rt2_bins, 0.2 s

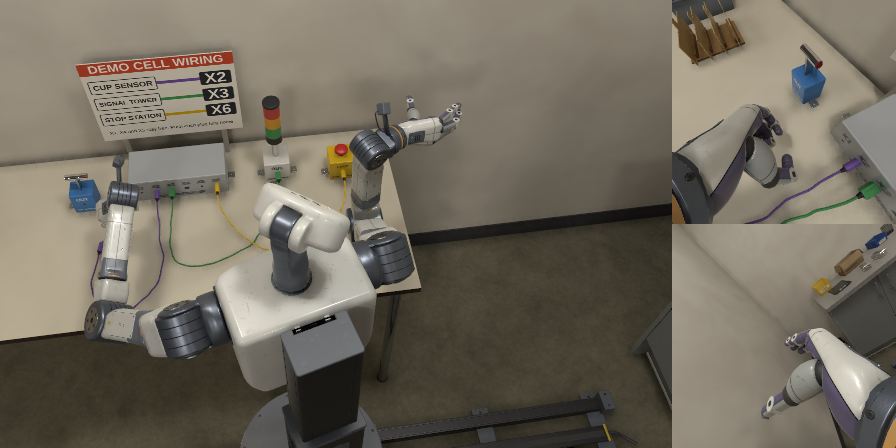R 377 -483 501, 76 -64 -14, -64 -77 4, 96, tips 15 -12 123, 21 106 124, 4 106 125, -13 107 122, -28 104 102. L 668 294 104, 31 -36 -88, -34 -91 25, 20, tips 16 -23 107, 17 -71 108, 7 -44 74, -10 -41 66, -22 -40 59. Base. Camera -609 195 1647, 53 -23 -81, -39 -92 1

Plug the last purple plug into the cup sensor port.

0 128 128 128 128 128 128 0 128 128 128 128 128 128 128 128 128 128 128 128 128 128 128 117 155 114 149 116 119 202 128 128 128 128 128 128 128 128 128 128 128 128 129 129 129 128 128 128
